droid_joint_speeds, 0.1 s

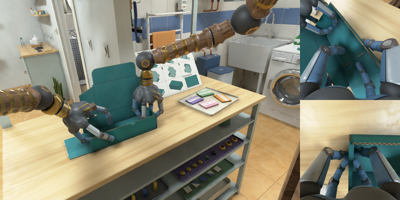R joints 37 51 -106 82 51 -73 15, 614 -106 877, -1 0 -100, 74 67 0, 20, tips 0 -20 175, 24 0 174, 2 20 174, -17 -2 174. L joints 57 47 -105 75 96 -54 7, 620 117 907, -2 -69 -73, -100 4 0, 145, tips 0 71 179, 35 0 179, 1 -94 182, -42 0 178. Torso joints 623. Base. Camera -68 329 1377, 75 -49 -44, -57 -82 -4

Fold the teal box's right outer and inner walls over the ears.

[0.01, 0.00, 0.00, 0.02, 0.00, -0.01, 0.00, 0.89, 0.000, 0.000, 0.000, 0.000, 0.000, 0.000, 0.000, 0.000, 0.000, -0.010, 0.007, -0.001, 0.00, 0.00, 0.00, 0.00, 0.00, 0.00, 0.00, 0.33, 0.000, 0.000, 0.000, 0.000, 0.000, 0.000, 0.000, 0.000, 0.000, -0.018, -0.009, 0.001, 0.001, 0.000, 0.000, 0.00]
